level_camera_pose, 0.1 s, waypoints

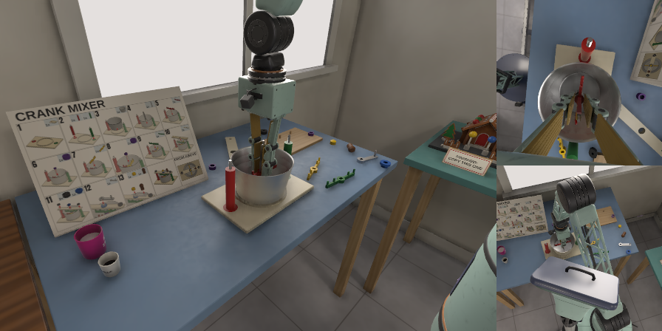R 50 390 661, 1 100 0, -70 1 72, 23. Base. Camera 488, 2 51 86, 100 -3 0
R513598415501600500430501572023 B500500500

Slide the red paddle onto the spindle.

R513602415500600500431500572013 B500501500
